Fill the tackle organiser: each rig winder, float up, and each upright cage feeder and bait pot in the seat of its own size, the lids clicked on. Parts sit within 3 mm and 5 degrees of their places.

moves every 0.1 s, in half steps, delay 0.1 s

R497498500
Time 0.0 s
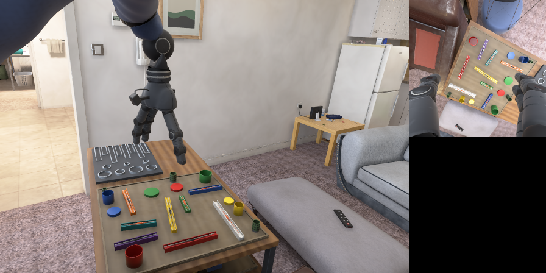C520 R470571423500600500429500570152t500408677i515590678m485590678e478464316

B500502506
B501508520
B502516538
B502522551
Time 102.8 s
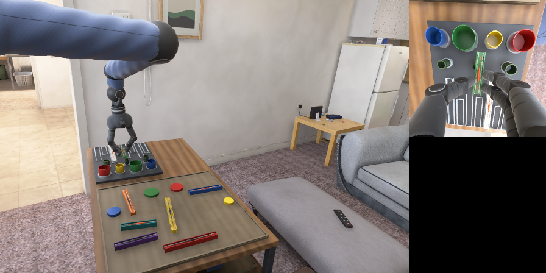C520 R407628546506600502408506461014t500482676i515519678m485518678e460505461

R419502576503498496500
R417502577503498496500
R419508576
R424512573504498498500
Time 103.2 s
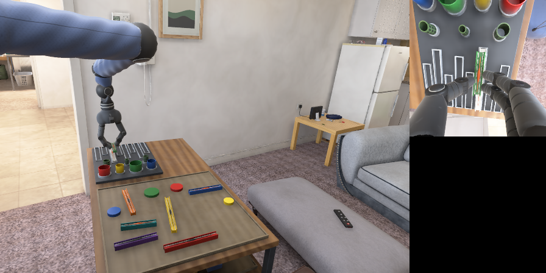C520 R390629562507600503409507460014t500482676i515519678m485518678e442507477

R431518565
R442522552504498498500
R464526534
R481524515
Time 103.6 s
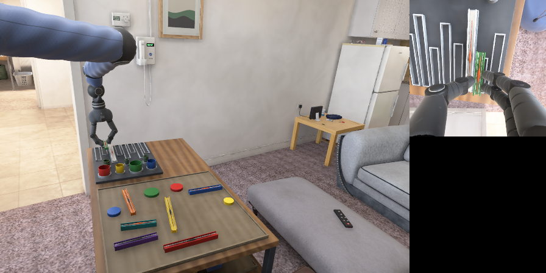C520 R376633576507600503409508458014t500482676i515519678m485518678e423511487

R491518505t500507498i500494498
R496512500
R499506498
R499502498
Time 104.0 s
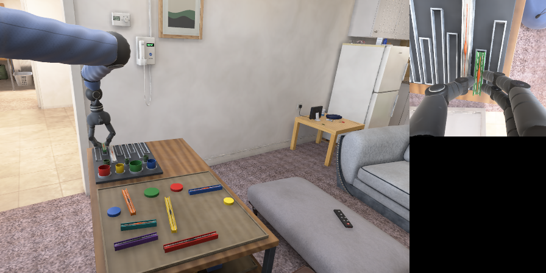C520 R373638579508600504409509458014t500482677i515519678m485518678e419514489

hold
R497498499
hold
R497498499
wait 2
R497498499497500499500
R497498499496500497500
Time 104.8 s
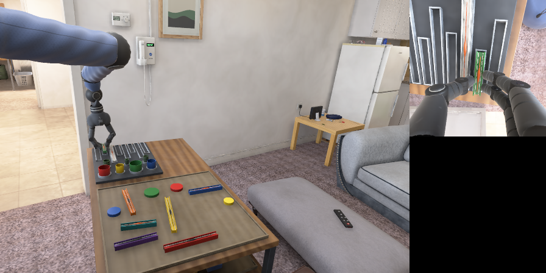C520 R373638579508600504410509458014t500482677i515519678m485518678e420515489

R496502500
R497506499
R499508498
R499506498
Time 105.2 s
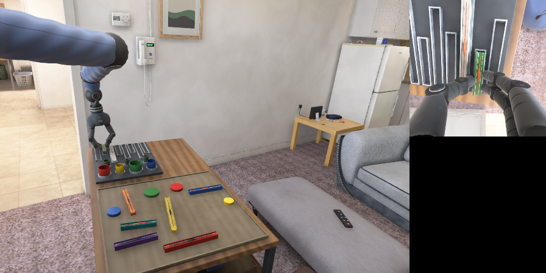C520 R373639579509600503410509458014t500482677i515519678m485518678e417515489

hold
hold
R499500498
Rt500505498i500495498m500495498
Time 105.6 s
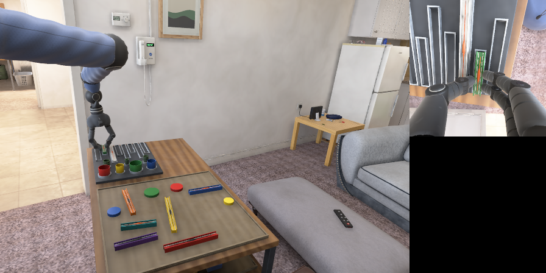C520 R373640579509600503410509458013t500483677i515519678m485518678e417516489

R499498498t500502499i500498499m500498499
R499496498t500499500i500501500m500501500
R499494498t500497500i500502500m500502500
R499490498t500496500i500503500m500503500
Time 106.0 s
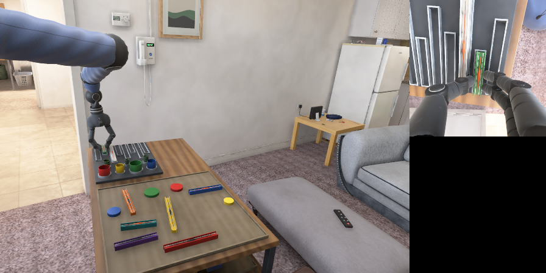C520 R373640578509600503410509458015t500482677i515521678m485520678e417516489

R499486498t500496500i500503500m500503500
R497484499t500496500i500502500m500502500
Rt500497500i500499500
Ri500499500
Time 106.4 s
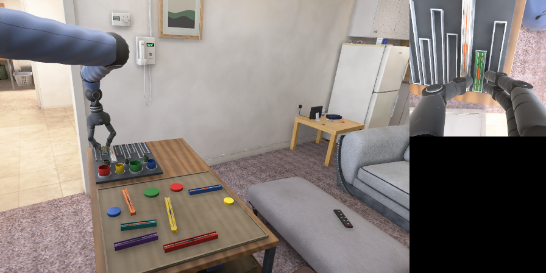C520 R373638578509600503410509458023t500477676i515523678m485522679e418515489

hold
hold
R501484493500502500500t500497500i500503500m500503500
R506472485500506500500e515484494
R514466467501512502500e534472488
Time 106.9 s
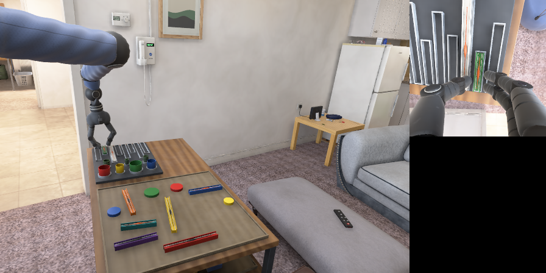C520 R374636578509600503409509459027t500475677i515524678m485524679e419514489

R522470445501516502500e552462478
R535472422501522502500e575464462
R542478406499524503500e585480451
R545484403499526503500e581472449
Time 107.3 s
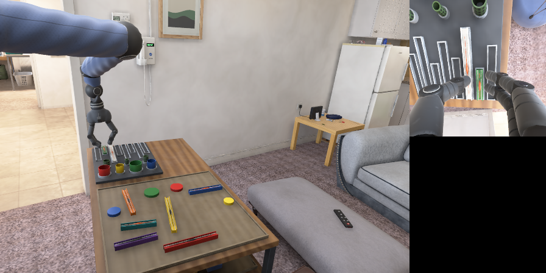C520 R380630565508600503404509472029t500473677i515525678m485525679e431506484

R544490401499528503500e578474446
R544490401499528503500e578486442
R545496398499526503500e580504434
R547496399499526503500e581508426
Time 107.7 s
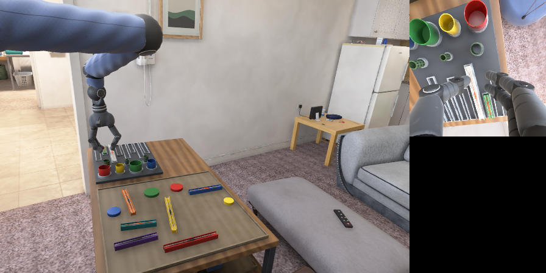C520 R390628544507600503401508491030t500473677i515525678m485525679e449501472

R546496400497528504500e573506429
R545498398497528504500e573508421
R544498401499526503500e567504422
R546500400499526503500
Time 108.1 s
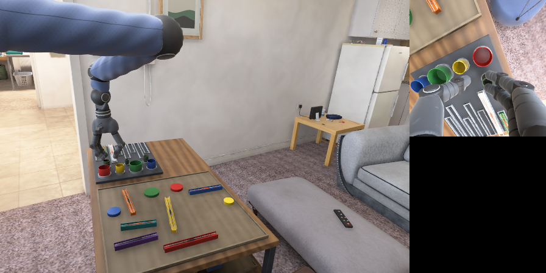C520 R400628523505600502401505511030t500473677i515525678m485525679e466501456

R544498401498528501500
R544496401498528501500
R544498401499526503500
R545498403499526503500e556502401
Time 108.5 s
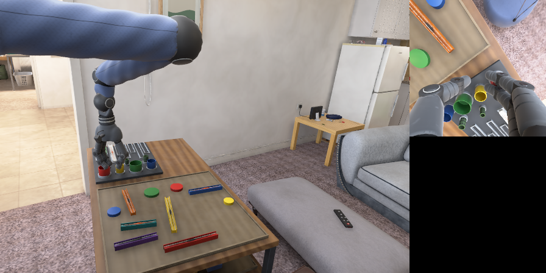C520 R411628502505600502405504531030t500473677i515525678m485525679e480502437

R544496401498526501500e547498406
R544496401498526501500e544500401
R544498401498528501500e544506392
R544498401499528503500e540502385
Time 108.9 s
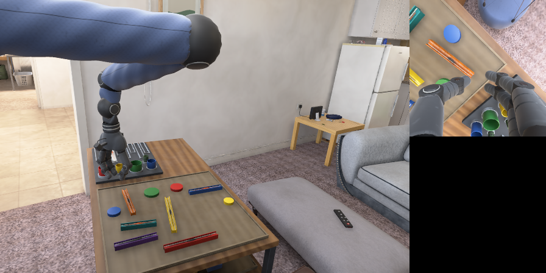C520 R421628481503600501413502549030t500473677i515525678m485525679e491502416

R546496400499526503500
R544498401498526501500
R544500401498526501500
R545500403500526500500
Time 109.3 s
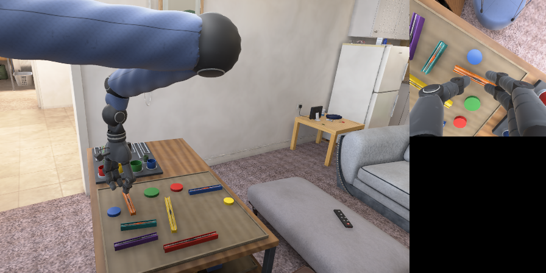C520 R431628460502600501424501565030t500473677i515525678m485525679e498503392

R546502400500528500500e512496368
R546504400498528501500
R545506403498526501500
R543510404498526501500
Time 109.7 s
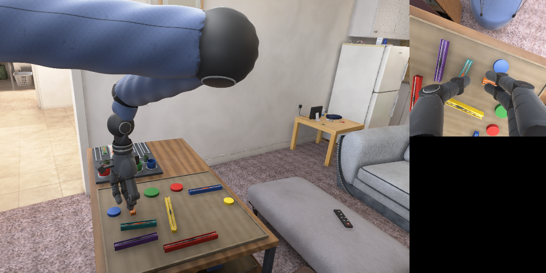C520 R442629439501600500439500579030t500473677i515525678m485525679e502502364

R540514406498526501500
R536520416498524501500
R530524434500518500500
R519526455500512500500
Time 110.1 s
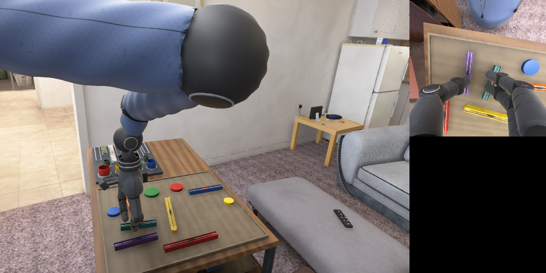C520 R449632422500600500452500588030t500473677i515525678m485525679e499504337

R508524477500508500500
R501516493
R499510498
hold
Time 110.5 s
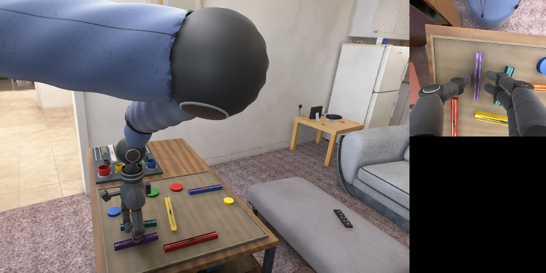C520 R452638416500600500458500591030t500473677i515525678m485525679e498505330

R497500499
hold
hold
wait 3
R498496501
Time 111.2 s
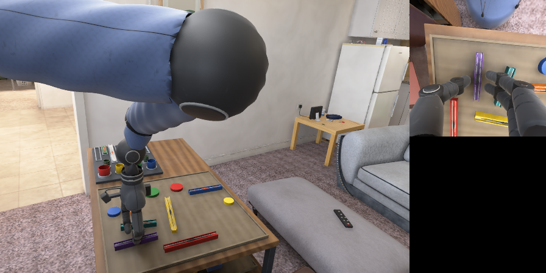C520 R453639416500600500458500591030t500473677i515525678m485525679e498506330

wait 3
R498504501
R500512500500502500500t500504500i500495500m500495500
R498516501t500505500m500494500
R498518501t500505500i500494500m500494500
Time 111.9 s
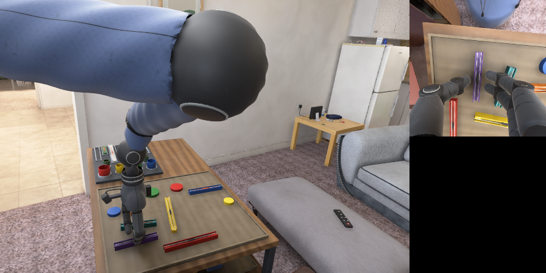C520 R453640416500600500458500591028t500474677i515524678m485525679e498506331

R497514499t500505500i500494500m500494500
R497506499t500505500i500494500m500494500
Rt500505500i500494500m500494500
Rt500502499i500498499m500498499
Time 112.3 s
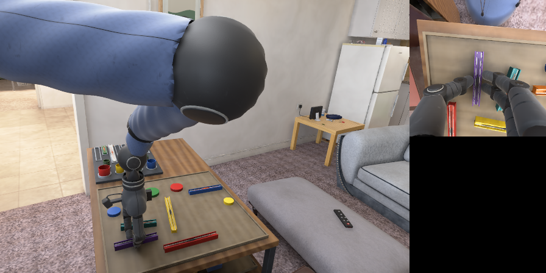C520 R453644416500600500459500591015t500480677i515518679m485518679e498507332

Rt500505498i500497498m500496498
Rt500508497i500495497m500494497
Rt500508497i500494498
Rt500509497i500493498m500493498
R497494499
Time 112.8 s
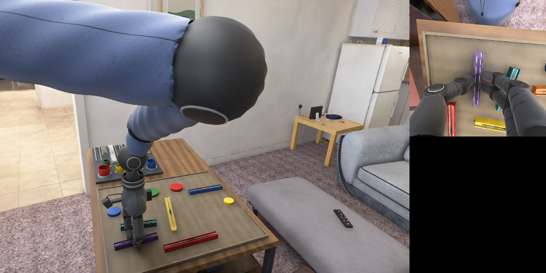C520 R453644416500600500459500591014t500480677i515517678m485517678e498507332

R497484499500498500500
R496470505500496500500
R490456519500490500500
R483448539498484501500
